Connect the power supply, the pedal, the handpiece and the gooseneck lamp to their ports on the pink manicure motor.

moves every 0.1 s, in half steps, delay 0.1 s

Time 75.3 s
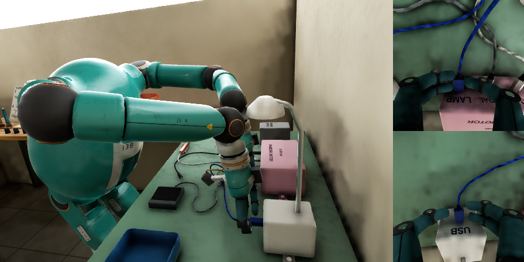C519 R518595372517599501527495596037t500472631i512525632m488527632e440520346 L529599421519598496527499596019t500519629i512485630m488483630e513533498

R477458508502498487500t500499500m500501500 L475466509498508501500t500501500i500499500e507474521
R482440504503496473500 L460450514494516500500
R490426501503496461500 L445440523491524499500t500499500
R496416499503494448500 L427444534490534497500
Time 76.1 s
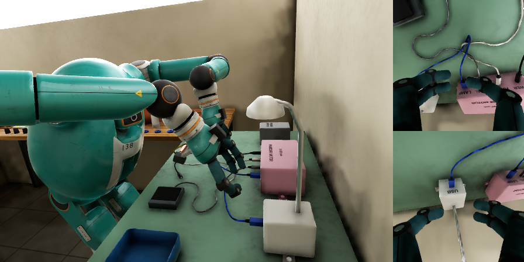C519 R514567373563578505516482597050t500466631i512533632m488533632e412510337 L506581432517596480559506581025t500521630i512480630m488480630e517524516

R502468499501498478500 L399516558513546500500
R502482499501498489500 L406534554521546505500
L415550548527544510500
L432560536527538512500
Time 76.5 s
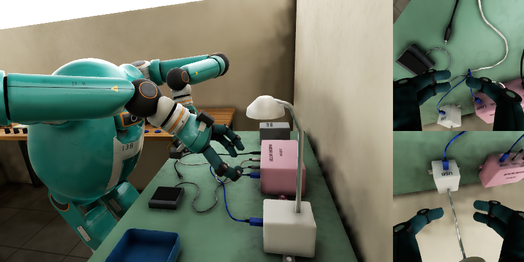C519 R515559373576565507510478597050t500466631i512533632m488533632e404509336 L483585446510598484585500553025t500521630i512480630m488480630e518524518

L447564525525532510500
L466558512518522511500
L482544502513514506500
L493528498
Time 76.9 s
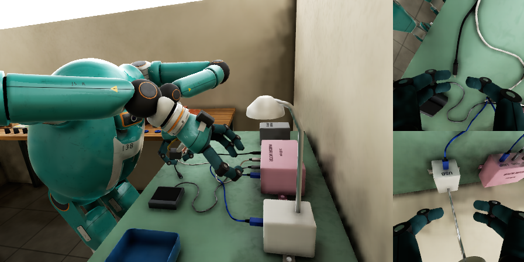C519 R515559373576565507510478597050t500466631i512533632m488533632e404509336 L472598451501600499594500534025t500521630i512480630m488480630e516532511

L501516496503502501500
hold
hold
L500500500
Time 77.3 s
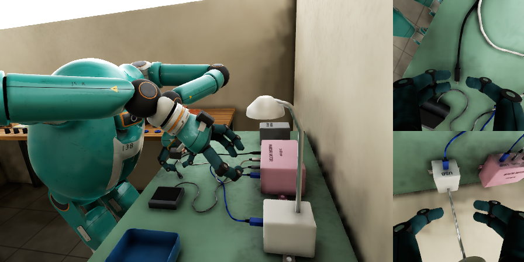C519 R515559373576565507510478597050t500466631i512533632m488533632e404509336 L472601451500600501595500532025t500521630i512480630m488480630e516533510

hold
Lt500498500i500502500m500502500
L498506501t500497498i500503499
L496514501498498501500t500499500i500502500
L497522503t500497498i500503499m500503499
L497526503497498499500t500501500i500500501m500500501
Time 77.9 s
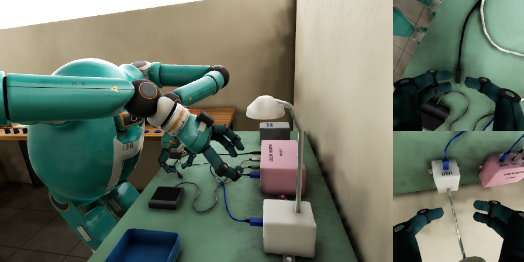C519 R515559373576565507510478597050t500466631i512533632m488533632e404509336 L471603451499600500595500533021t500519629i512482630m488481630e516534510

L499528503t500501501m500500501
L498526501
L500518500
L500512500
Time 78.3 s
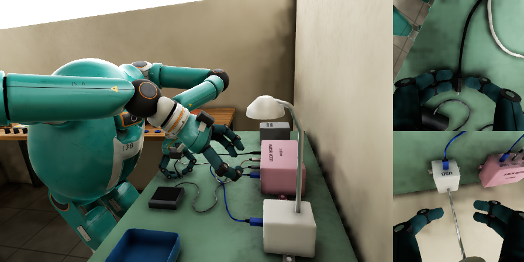C519 R515559373576565507510478597050t500466631i512533632m488533632e404509336 L471609451500600499594500533021t500520630i512482631m488482631e516538511

hold
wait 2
Lt500495500i500505500m500505500
L501504502
L501502504m500505500
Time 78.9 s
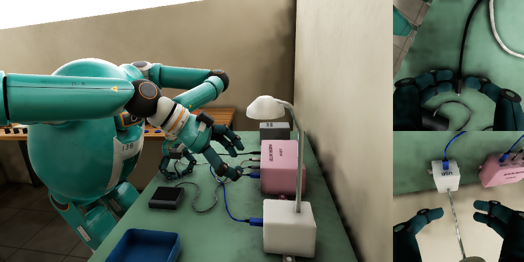C519 R515559373576565507510478597050t500466631i512533632m488533632e404509336 L471609451500600499594500533019t500519629i512483630m488483631e516538511

L503502503502502499500t500497500i500504500m500505500
Lt500497500i500504500m500505500
L500500500500500500500i500504500m500505500
L500502500t500502500i500504500m500499500
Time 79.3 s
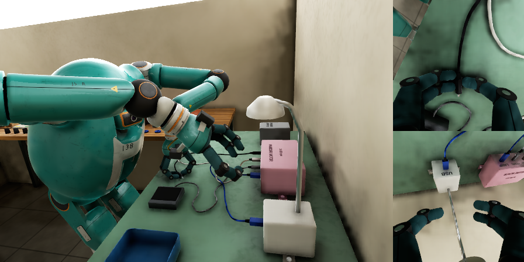C519 R515559373576565507510478597050t500466631i512533632m488533632e404509336 L471609451500600500595500532008t500514629i512489630m488489630e516538511

Lt500499499i500501500m500501499
Lt500493496i500504498m500505497
Lt500488493i500506496m500509495
Lt500488493i500508495m500510495
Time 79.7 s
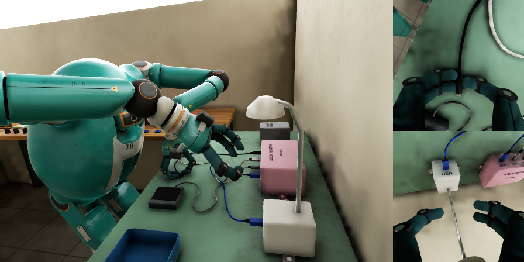C519 R515559373576565507510478597050t500466631i512533632m488533632e404509336 L471609451500600499595500533006t500513628i512490630m488490630e516538511

L500500500i500509496m500510495
Li500509496
Lt500489494
Lm500510495
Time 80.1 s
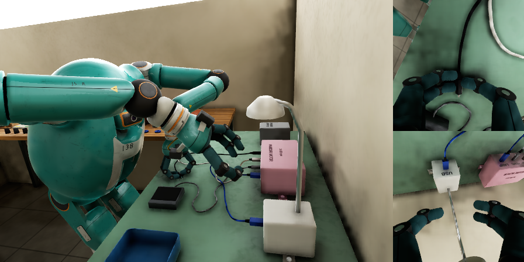C519 R515559373576565507510478597050t500466631i512533632m488533632e404509336 L471609451500600499595500533005t500512628i512491630m488490630e516538511

L500496500t500484490i500513493m500515492
L500492500t500483488i500514491m500516491
L504478501500498500500t500482488i500515491
L513462500500494500500m500516490
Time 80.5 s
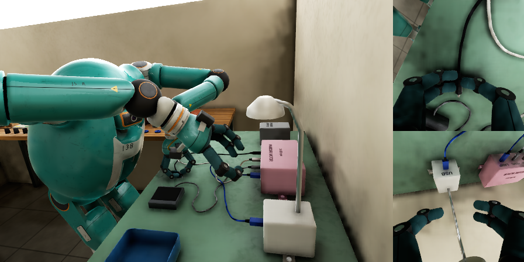C519 R515559373576565507510478597050t500466631i512533632m488533632e404509336 L472607451500600500594500533004t500511628i512491630m488490630e516537511

L528442495500490500500
L542426494501486502500m500517490
L557412495501480502500
L570406495500476500500
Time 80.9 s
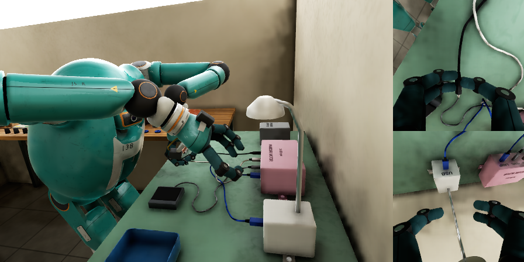C519 R515559373576565507510478597050t500466631i512533632m488533632e404509336 L478594450500600500591501541004t500511628i512491630m488490630e517530514

L578406498500474500500
L585410507501472502500
L587420519501472502500
L586436534500474500500
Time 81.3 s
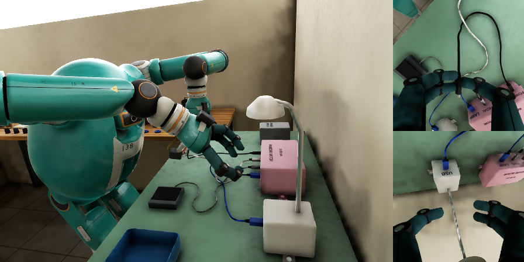C519 R515559373576565507510478597050t500466631i512533632m488533632e404509336 L498573451499600500580501560004t500511628i512491630m488490630e517517524

L578458554500474500500e494472568
L570482573500474500500
L560504589502474499500
L551522603502474499500
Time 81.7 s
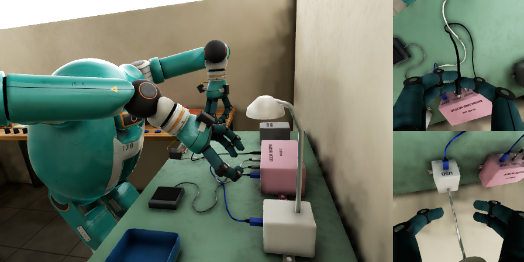C519 R515559373576565507510478597050t500466631i512533632m488533632e404509336 L514568466499600500567501575004t500511628i512491630m488490630e516514541

L546534609502474499500
L544542610503474501500
L545548605501472502500e461506590
L547556600500472500500
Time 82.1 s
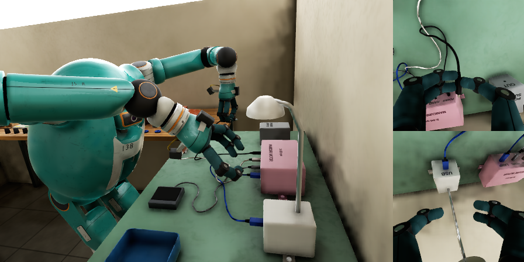C519 R515559373576565507510478597050t500466631i512533632m488533632e404509336 L524576489498600500550501587004t500511628i512491630m488490630e509516563

L549564593502474499500
L550574584503476501500
L552572571502476499500
L554562558502480499500
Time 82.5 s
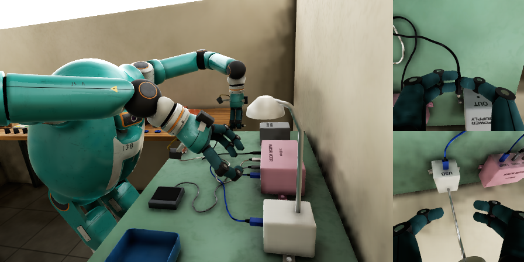C519 R515559373576565507510478597050t500466631i512533632m488533632e404509336 L533589506497600500535501594004t500511628i512491630m488490630e504519572

L549548538502486499500
L543532519500492500500
L534518505499496498500
L523508498
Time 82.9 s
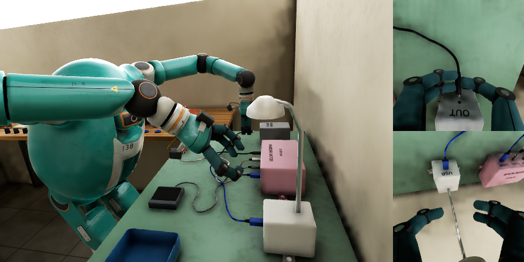C519 R515559373576565507510479597050t500466631i512533632m488533632e404509336 L544599512497600500526500597004t500511628i512491630m488490630e504524572

L514502497
L506500498
hold
hold
L500500500501504502500
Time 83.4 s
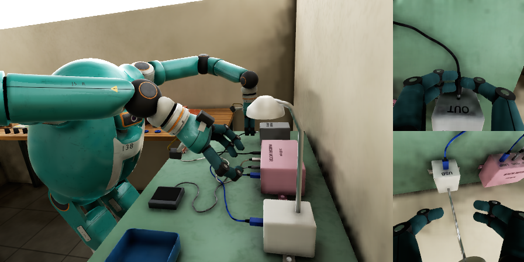C519 R515559373576565507510479597050t500466631i512533632m488533632e404509336 L546599512498600501525500597004t500511628i512491630m488490630e504525571

L501500502501508504500
L501500502501510504500
L501500502501508502500
L503500501500506500500
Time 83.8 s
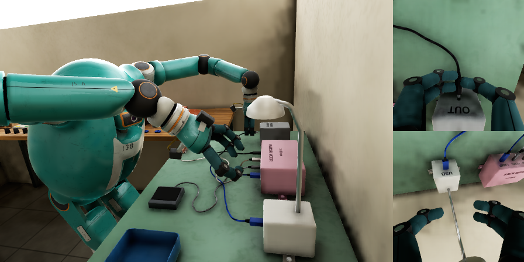C519 R515559373576565507510478597050t500466631i512533632m488533632e404509336 L546599512495600501531500595004t500511628i512491630m488490630e505525571

L506500500500502500500e502494495
L508500499
L509500497
L511502496
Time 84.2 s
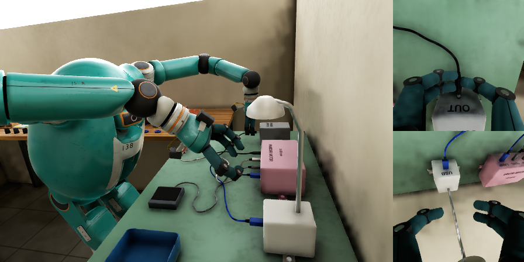C519 R515559373576565507510479597050t500466631i512533632m488533632e404509336 L547599512496600501532500595004t500511628i512491630m488490630e505524570

L511500496
L513498495
L516498497
L518498496
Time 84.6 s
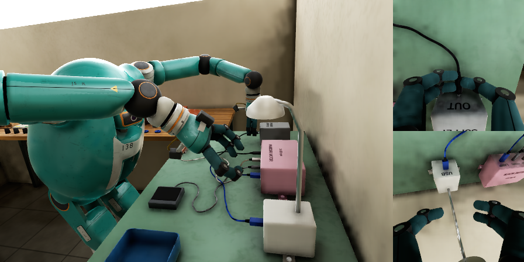C519 R514559373576565507510479597050t500466631i512533632m488533632e404509336 L548600512495600502532500595004t500511628i512491630m488490630e506525569

L520498495
L523498494
L525498493
L523498494
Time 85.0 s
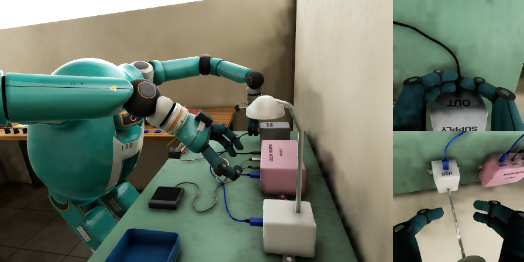C519 R514559373576565507510479597050t500466631i512533632m488533632e404509336 L550600511495600502532500595004t500511628i512491630m488490630e507526567

L527496493
L529496492
L504504499500500500500
hold
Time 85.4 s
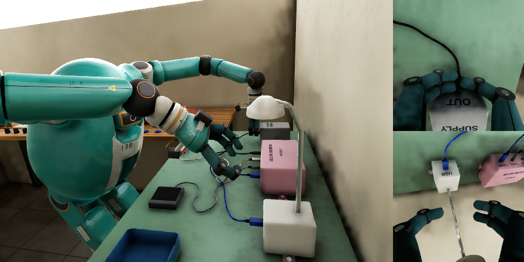C519 R514559373576565507510479597050t500466631i512533632m488533632e404509336 L550600511494600502532500595004t500511628i512491630m488490630e507526566

hold
L508502497
hold
hold
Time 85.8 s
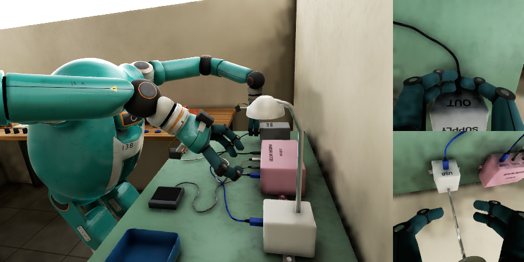C519 R514559373576565507510478597050t500466631i512533632m488533632e404509336 L550600511494600502532500595004t500511628i512491630m488490630e507526567

L502502499
L496502501
L496502501
hold
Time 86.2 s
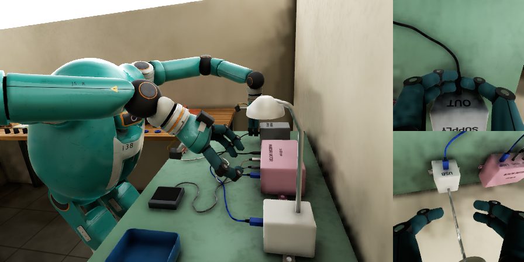C519 R515559373576565507510478597050t500466631i512533632m488533632e404509336 L550600512495600502532500595003t500511628i512491630m488490630e507526568

hold
Lt500485490i500512493m500513492
Lt500499499i500498499m500499498
L496498501t500516503i500482502m500483501
L492490501t500523503i500479502m500479502
L491478503499500496500t500522502i500478502m500478502
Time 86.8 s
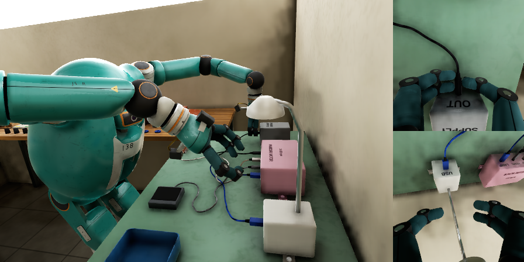C519 R515559373576565507510478597050t500466631i512533632m488533632e404509336 L549600512494600502532500595019t500519630i512483631m488482631e507526568

L491464505495500493500t500511501i500488501m500488501
L496450508490500482500i500495500m500495500
L503436508483500470500
L511424513477500457500
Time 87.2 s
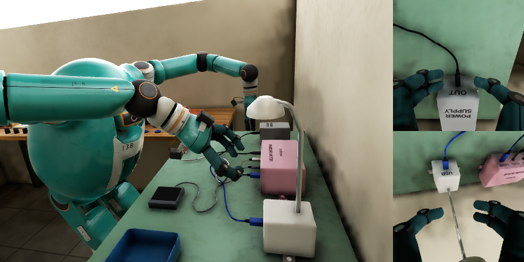C519 R515559373576565507510478597050t500466631i512533632m488533632e404509336 L548591513504600497532502595051t500534631i512467632m488467632e503522573

L518416515472500448500
L520414514470500443500t500500499
L522416514470500443500
L519422512471500447500
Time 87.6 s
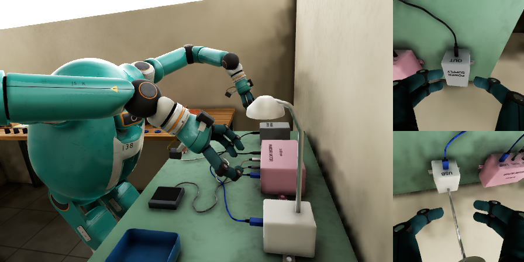C519 R515559373576565507510478597050t500466631i512533632m488533632e404509336 L554571515546585474535510593051t500534631i512467632m488467632e483510590

L516434509476502455500
L512454504483502468500
L510472503486500479500
L505486502492500490500
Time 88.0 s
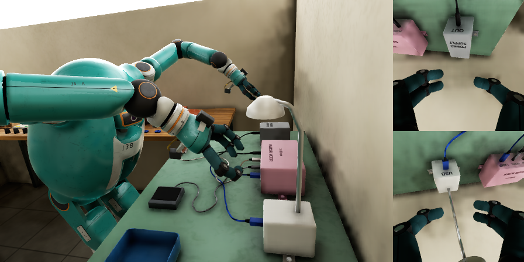C519 R515559373576565507510478597050t500466631i512533632m488533632e404509336 L557560516565566463538514591051t500534631i512467632m488467632e473504595

hold
hold
hold
hold
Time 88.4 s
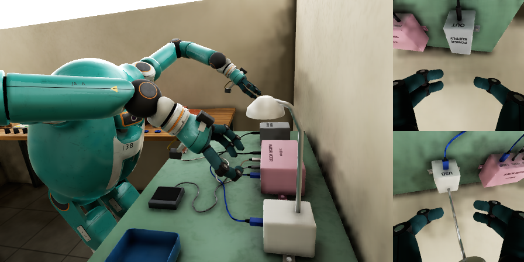C519 R515559373576565507510478597050t500466631i512533632m488533632e404509336 L558559517566565462538515591051t500534631i512467632m488467632e472504595

hold
hold
hold
hold
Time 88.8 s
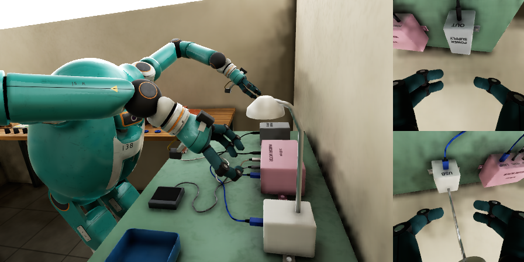C519 R515559373576565507510478597050t500466631i512533632m488533632e404509336 L558559517566565462538515591051t500534631i512467632m488467632e472504595

hold
hold
hold
hold
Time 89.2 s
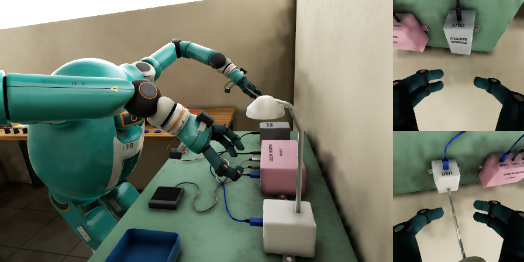C519 R515559373576565507510478597050t500466631i512533632m488533632e404509336 L558559517566565462538515591051t500534631i512467632m488467632e472504595

done
